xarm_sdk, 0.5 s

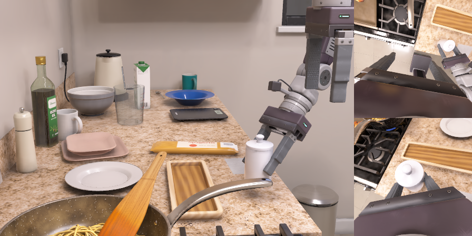R 545 89 82, 58 32 -75, 49 -87 0, 60. L 483 279 300, 0 0 -100, 0 -100 0, 110. Camera 802 1035 447, -6 -97 -25, -100 7 0
right.set_servo_cartesian([545.4, 89.3, 82.5, 179.9, -41.6, 29.5])
right.set_gripper_position(463)
left.set_servo_cartesian([483.1, 278.9, 299.6, 179.9, 0.1, 0.0])
left.set_gripper_position(850)

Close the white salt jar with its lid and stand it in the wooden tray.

right.set_servo_cartesian([644.9, 61.0, 86.7, 180.0, -42.0, 22.8])
right.set_gripper_position(382)
left.set_servo_cartesian([484.1, 278.8, 299.0, 180.0, 0.1, 0.0])
